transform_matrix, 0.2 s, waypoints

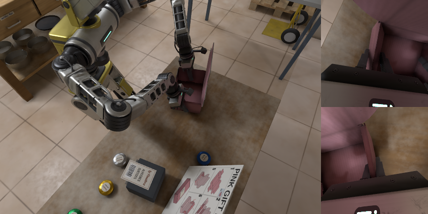R 501 -98 21, 48 3 -88, 5 -100 -1, 9. L 488 103 40, 31 -11 -95, 2 -99 12, 32. Base. Camera 552 -660 846, -17 54 -82, 96 27 -2
right matrix: 0.878 0.050 0.476 0.501 0.041 -0.999 0.029 -0.098 0.477 -0.006 -0.879 0.021; gripper: 0.009
left matrix: 0.952 0.019 0.307 0.488 0.055 -0.993 -0.109 0.103 0.302 0.120 -0.946 0.040; gripper: 0.032
base: 0.000 0.000 0.000

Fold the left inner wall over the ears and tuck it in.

right matrix: 0.877 0.043 0.479 0.504 0.037 -0.999 0.020 -0.102 0.479 0.000 -0.878 0.000; gripper: 0.008
left matrix: 0.903 0.046 0.427 0.493 0.053 -0.999 -0.004 0.107 0.426 0.027 -0.904 0.032; gripper: 0.024
